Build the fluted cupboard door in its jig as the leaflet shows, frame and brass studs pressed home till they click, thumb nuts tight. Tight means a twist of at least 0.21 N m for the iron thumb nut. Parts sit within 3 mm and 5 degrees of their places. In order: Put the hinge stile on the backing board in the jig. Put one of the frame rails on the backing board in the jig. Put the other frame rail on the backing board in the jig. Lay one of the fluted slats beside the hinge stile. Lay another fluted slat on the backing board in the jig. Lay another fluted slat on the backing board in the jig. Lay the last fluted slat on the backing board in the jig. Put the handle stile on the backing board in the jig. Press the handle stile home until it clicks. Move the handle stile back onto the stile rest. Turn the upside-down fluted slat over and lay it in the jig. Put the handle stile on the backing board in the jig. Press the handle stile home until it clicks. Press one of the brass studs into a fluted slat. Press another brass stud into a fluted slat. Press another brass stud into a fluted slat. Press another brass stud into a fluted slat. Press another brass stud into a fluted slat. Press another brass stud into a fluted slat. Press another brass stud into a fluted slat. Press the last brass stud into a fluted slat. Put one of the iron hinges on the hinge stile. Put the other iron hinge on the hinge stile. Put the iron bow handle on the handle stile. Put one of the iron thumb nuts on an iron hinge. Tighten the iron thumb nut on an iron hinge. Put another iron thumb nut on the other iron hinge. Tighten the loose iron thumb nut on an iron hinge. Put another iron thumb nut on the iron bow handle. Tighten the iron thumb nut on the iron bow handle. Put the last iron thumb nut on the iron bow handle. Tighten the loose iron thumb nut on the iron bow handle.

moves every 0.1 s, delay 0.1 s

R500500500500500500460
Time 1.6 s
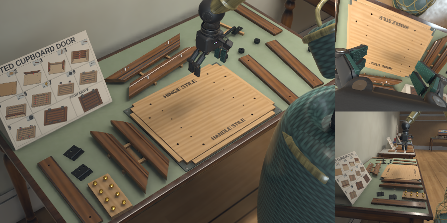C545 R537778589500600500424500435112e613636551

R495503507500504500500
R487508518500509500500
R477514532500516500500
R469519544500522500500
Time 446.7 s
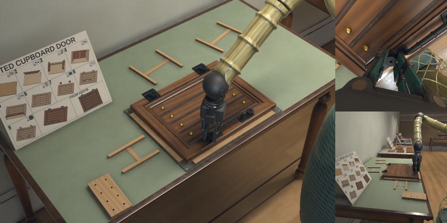C545 R541825552500600500587500452025e620695606

hold
hold
hold
hold
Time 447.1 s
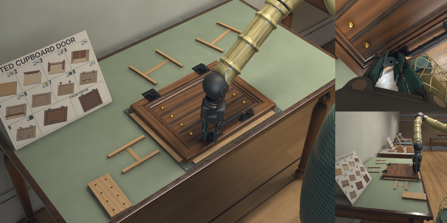C545 R541825552500600500598500482025e621697607

R499500499500511500500e499500500
R499500499500522500500
R499500499500526500500
R499500500500527500500e498493495
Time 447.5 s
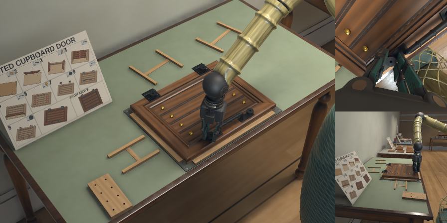C545 R541825552500600500591500458025e620695606

R499500500500527500500
R499500500500526500500
R499500500500527500500e497492494
R499500500500525500500
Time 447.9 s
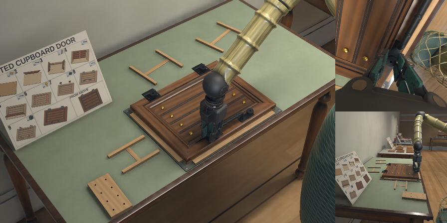C545 R541825552500600500567500426025e619692604

R499500500500515500500
R499500500500506500500
hold
hold
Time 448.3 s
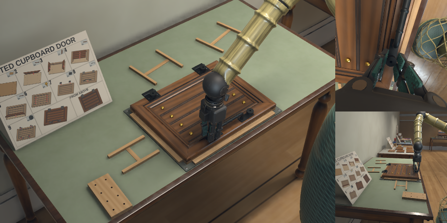C545 R541825552500600500556500417025e618690602

R499501499500499500510
R499502498500495500506
R499502498500477500500e502511508
R499501499500457500500
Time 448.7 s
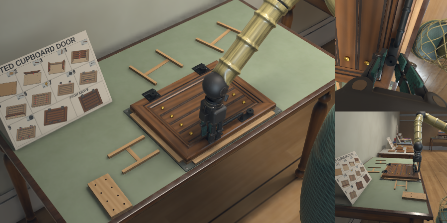C545 R541825551500600500568500427031e618692603

R500500500500449500500e506517513
R500500500500449500500
R500500500500449500500e506516511
R500500500500449500500
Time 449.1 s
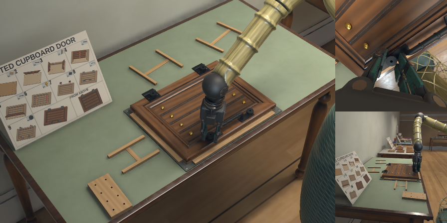C545 R541825551500600500600500495031e621699608

R501501500500449500500e505514509
R500500500500449500500e505514509
R500500500500450499500
R499500500500450500500e504511507
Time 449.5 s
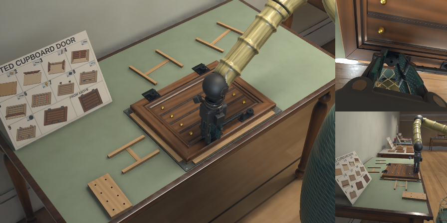C545 R541825552500600500575499566031e623704612

R500500500500449500500e505513508
R501500500500449500500
R500500500500450500500e503510505
R499500499500449499500
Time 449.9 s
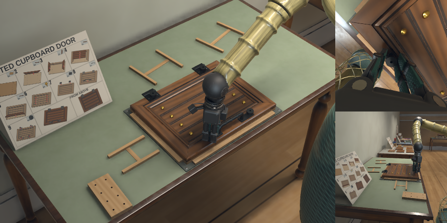C545 R541825551500600501508499600030e624709614

R499500501500459500485e502509504
R501500500499479500500
R502500500499505500500
R501501500500530500500e498495497
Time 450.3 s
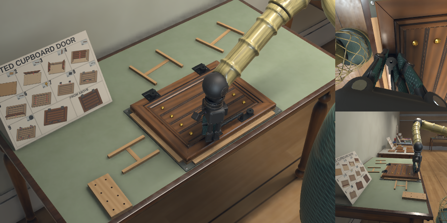C545 R541825552500600500476500597025e625711616

R501501499500545500500e497494496
R501501499500550500500
R501501499500551500500e496491494
R501501499500552500500
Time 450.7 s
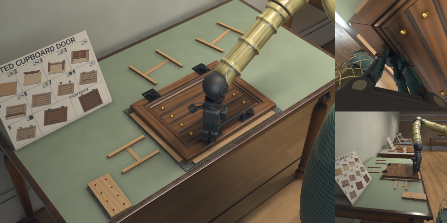C545 R541825552500600500545500589024e624707614

R501502499500553500500e496490494
R501502499500554500500e496491494
R501502499500554500500
R501502499500554500500e495488492
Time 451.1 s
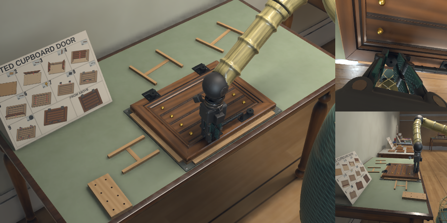C545 R541825552500600500595500531024e622702611

R501502499500554500500
R500502499500554500500e494487491
R500502499500553500500
R500500500500491500500e501502501
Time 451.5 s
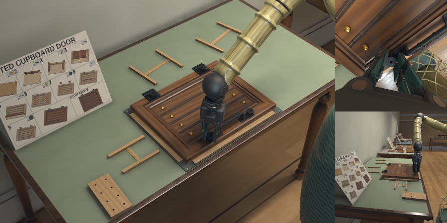C545 R541826552500600500589500454024e620696607

hold
hold
hold
hold
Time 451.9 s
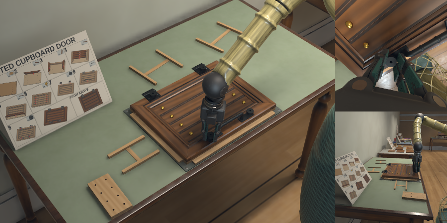C545 R541826552500600500598500481024e621698608

R500500500500511500500
R500500500500522500500
R500500500500526500500e497493495
R500500500500527500500
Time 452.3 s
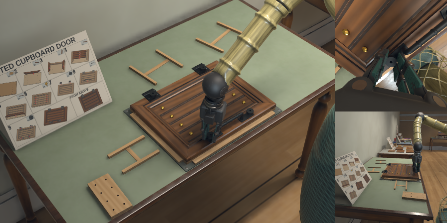C545 R541826552500600500590500456024e620696607

R500500500500527500500e496492493
R500500500500527500500
R499500500500527500500e496492493
R499500500501524500500
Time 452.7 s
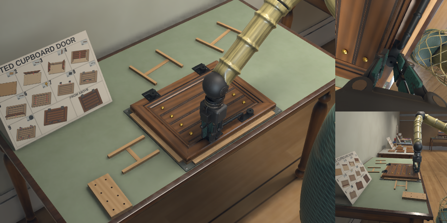C545 R541826552500600500565500424024e619692604

R499500500501515500500
hold
hold
R500500499500499500510
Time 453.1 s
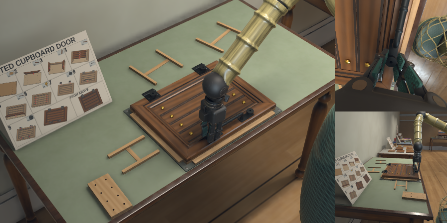C545 R541826552500600500554500416024e618690602

R500500499500495500506e501504503
R500500499500477500500e503510508
R500500500500459500500
R500500500500450500500e506516512
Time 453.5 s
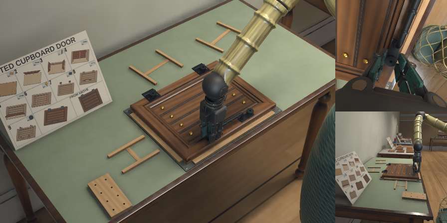C545 R541826552501600500578499438031e619693605

R499500499500448500500
R500500499500449500500e506516511
R500500500500449500500
R500501501500449500500e505516510
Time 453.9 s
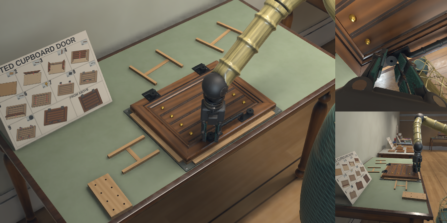C545 R541826551501600500599499511031e621700609

R500500502499449500500
R500500500499449500500e506513509
R500499499500449500500
R500500499500449500500e504512507
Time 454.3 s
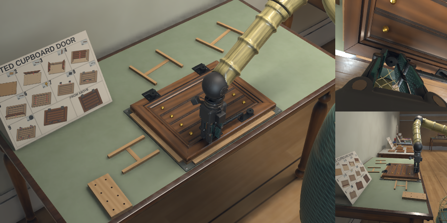C545 R541825552501600500563500577031e623705613

R500500499499449500500
R500501500499449500500e504511506
R500500500500449500500e504510506
R499500501500457501485
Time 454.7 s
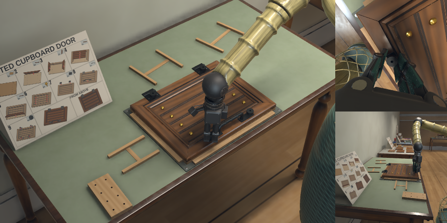C545 R541825551501600500491500600030e625710615

R500501501499477500500
R501500500500502500500e501502501
R501500500500527500500e500497499
R501500500500544500500e499492497
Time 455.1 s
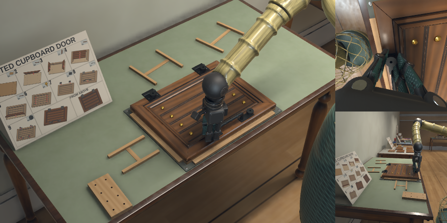C545 R541826552500600500489500599025e625711616

R501501500500550500500
R501501500500551500500e497491495
R501501499501551499500e496492495
R501501499501551499500
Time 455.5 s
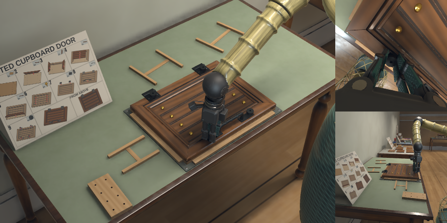C545 R541826552500600500560500580024e624707614

R501501499500552499500e494488492
R501501499501552499500e495489493
R501501500501553499500
R501501499500554499500e494487491
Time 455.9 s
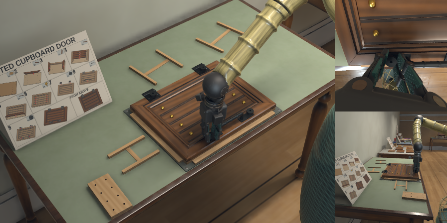C545 R541826552500600500599500515024e622701610

R501501499501553499500
R501501499501553499500e492485489
R501501499500554500500
R501501500500553500500e493484487
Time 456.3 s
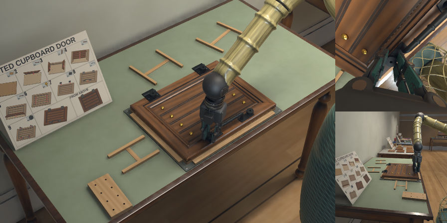C545 R541826552500600500580500440024e620695606

R501501500500553499500
R501501500501553499500e491483484
R501501500501553499500
R501501500500554499500e489481480
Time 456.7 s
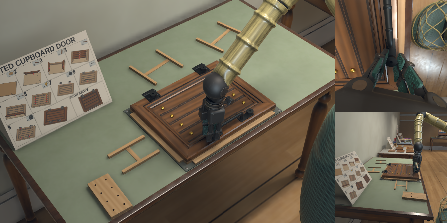C545 R541826552500600500512500401024e616687599

R501501500500554499500e488481478
R501501500500555499500e488480475
R501501500501552500500e488480474
R501501500501537499500
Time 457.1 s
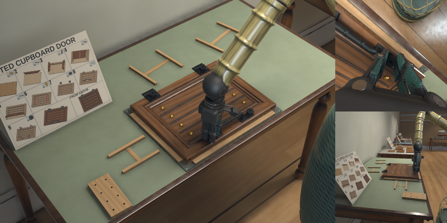C545 R541826552500600500437499422024e612678589

R501501500501524499500
R501501500501519499500
R501501500501519499500
R501501500501518499500e494493488
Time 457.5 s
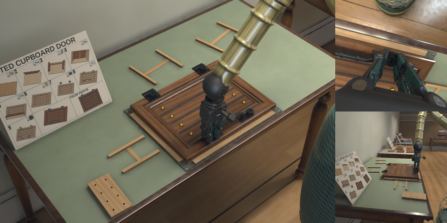C545 R541826552500600500415500447024e609674583

R501501500501522499500
R501501500500537499500
R501501500501550499500e484483466
R501501500501554499500
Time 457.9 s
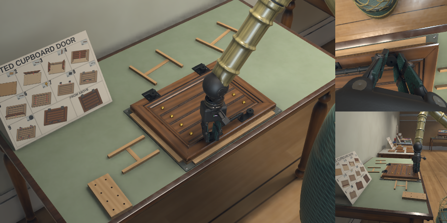C545 R541826552500600499400500497024e605669574

R501501500501549499500
R501501500501528499500
hold
hold
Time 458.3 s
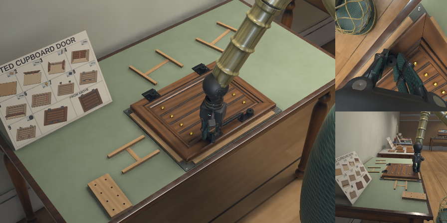C545 R541826552500600500409500542024e601665564

R501500500500499499510
R500499499500495499507
R500499499500476499500e507507517
R500499500500457500500e513513532
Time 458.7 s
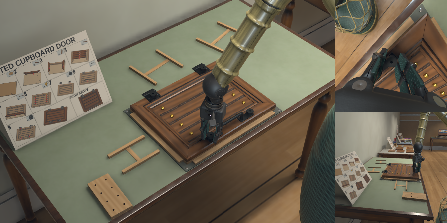C545 R541826551500600500404501527031e602666567

R500500501500448500500e515518539
R500500501500447500500
R497501505500446501500e516522537
R499502501499445500500e516525538
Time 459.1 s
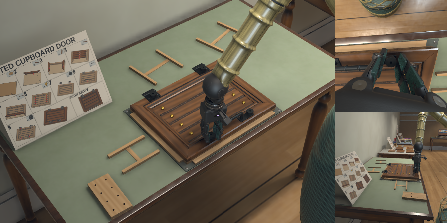C545 R541826552500600500413500450031e609674583

R500500500500446500500
R500499499500446500500e512522528
R500500498500446500500
R500501500499446500500e511523524
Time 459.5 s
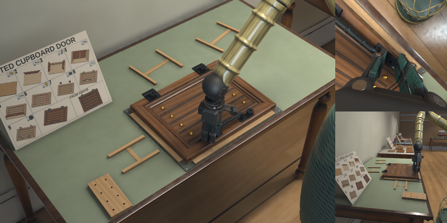C545 R541826551500600500478500403031e614683595

R500500500499446500500e511523522
R499500501499447500500e510522520
R500501500500448500500e508520517
R500500500500448500500
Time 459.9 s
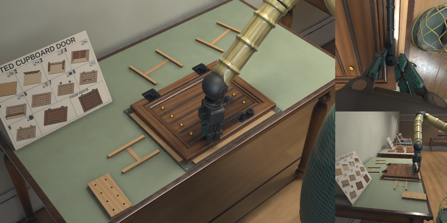C545 R541826552500600500555500416031e619693604

R500500499499448500500e506515512
R500500499499450500484e507516513
R501501500500467500500
R501501500500489500500
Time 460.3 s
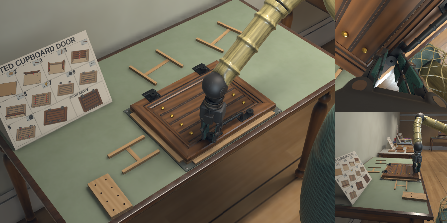C545 R541826552500600500595499469025e621698608

R501501500500516500500e499495497
R501501500500539500500e496489492
R501501500501551500500e494486489
R501501500501553500500
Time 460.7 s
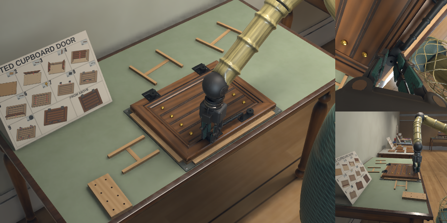C545 R541826552500600500572500430025e620695606

R501501500501553499500e491483485
R501502500501554499500
R501502500501555500500e490480481
R501502500501555500500
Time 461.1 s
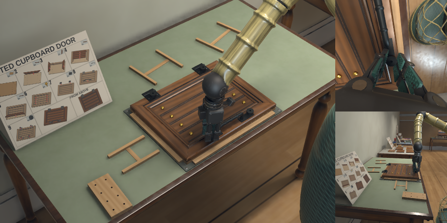C545 R541826552500600500500500400025e616687599

R501502500500556499500e487478476
R501502500500556499500e487478474
R501502499501556499500e486478471
R501502499501555499500
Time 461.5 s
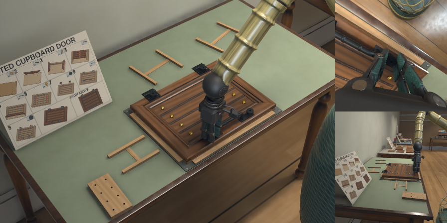C545 R541826552500600499426499432025e612678589

R501502499501556499500e483478465
R501502499501557499500
R501501500500549499500
R500500500500498500500e501501502
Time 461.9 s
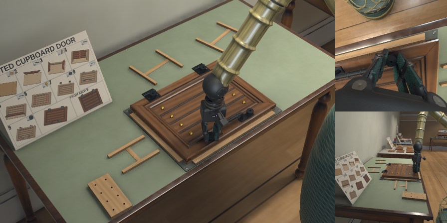C545 R541826552500600499400500502025e605669575

hold
hold
hold
hold
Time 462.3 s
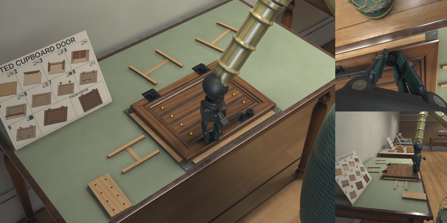C545 R541826552500600500401500485024e607671578

R499500499500499500510
R498500499501495500506
R498500499501479500500
R499500499500463500500e510515524
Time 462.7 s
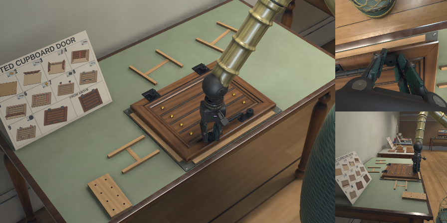C545 R541826551500600501404500471031e607672579

R500500500499456500500
R500500501500455500500e512519528
R499500500500464500500
R500500499500474500484
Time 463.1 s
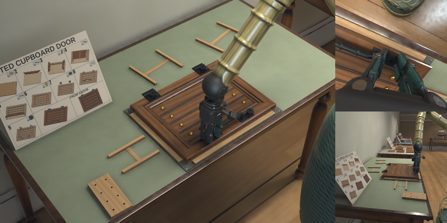C545 R541826551500600500439500421031e612680591

R500500500500486500500
hold
R499500499
hold
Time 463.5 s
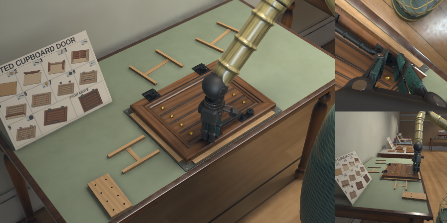C545 R541826552500600500450500414025e613681592

R500500499500503501500
R500501499500505501500
R499501499500507500500e499500499
R499501499500509500500
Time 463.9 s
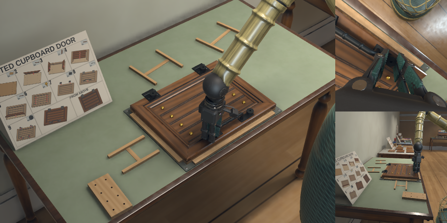C545 R541826552500600500446500416025e613680592

R500500500500499500500
hold
hold
hold
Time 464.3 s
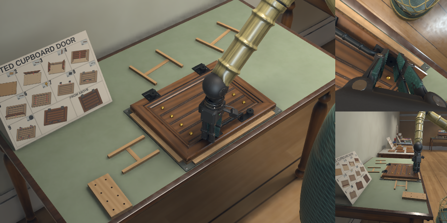C545 R541826552500600500446500416025e613680592

hold
R500500500500499500510
R500500500500499500506
hold
hold
